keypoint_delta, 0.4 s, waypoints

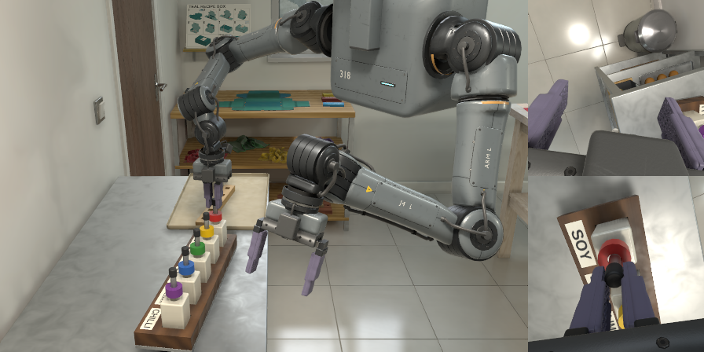R -144 619 1388, 0 100 1, 98 0 -22, 17. L 22 498 810, -27 94 -20, -89 -17 42, 94. Camera 1640, 0 36 93, 100 1 0

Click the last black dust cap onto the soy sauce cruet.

R501498500515499497483499504 L501499499
